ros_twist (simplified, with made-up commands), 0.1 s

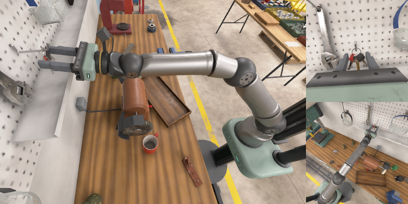R 893 -132 539, 98 -3 17, -3 -100 0, 49. Camera 675 210 802, -13 -54 -83, -99 14 7

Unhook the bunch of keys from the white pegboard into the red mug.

twist: {linear: {x: -0.023, y: 0.000, z: 0.012}, angular: {x: -0.01, y: 0.20, z: 0.00}}
gripper: {position: 0.039}
